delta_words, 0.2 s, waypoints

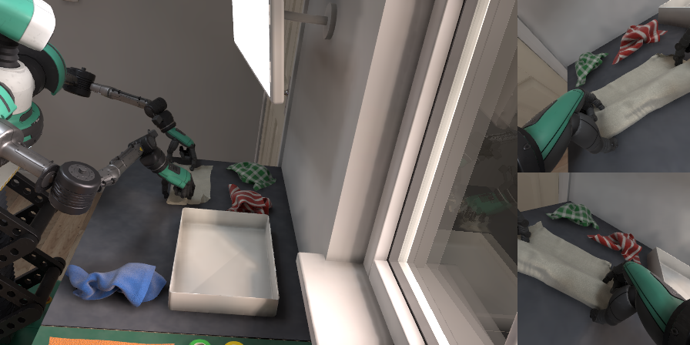R -150 792 1385, 1 98 22, 100 -3 8, 37, tips 15 10 125, 15 80 125, 6 44 74, -10 40 66, -22 39 59. L -169 793 1593, 1 98 -21, -100 0 -4, 41, tips 15 -8 124, 15 -83 126, 7 -43 74, -10 -40 66, -21 -39 59. Base. Camera 808, 6 44 90, 99 -13 0

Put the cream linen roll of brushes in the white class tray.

R right 1 down 1 tipaway 0 close 27t501519498i502484498m500500498r500500498l501500497 L down 3 tipaway 0 close 30t501477498i502518498m500500497r500500498l501500498 B500500500
